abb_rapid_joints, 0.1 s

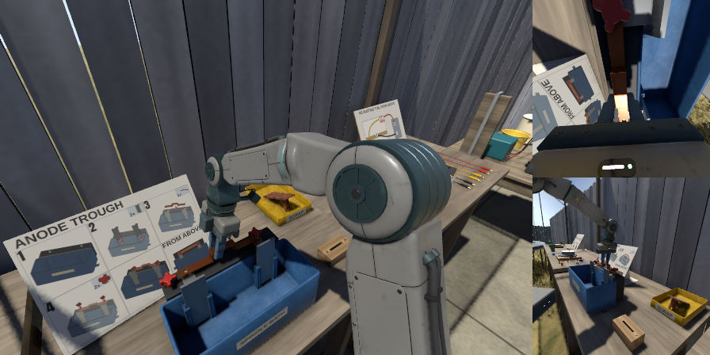R joints -8 24 33 98 0 63 89, 440 313 164, -15 17 -97, -77 -64 1, 22. Torso joints 432. Base. Camera 13 156 657, 84 6 -53, 7 -100 0
MoveAbsJ [-8.2,23.9,33.1,97.6,0.3,62.6,89.3], vmax, fine, tool0;
g_MoveTo 21.6;
Set_torso [432.0];
Set_base [0.0,0.0,0.0];

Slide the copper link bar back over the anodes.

MoveAbsJ [-9.6,23.7,32.5,98.1,-1.4,62.0,90.9], vmax, fine, tool0;
g_MoveTo 0.0;
Set_base [-0.1,0.1,0.0];
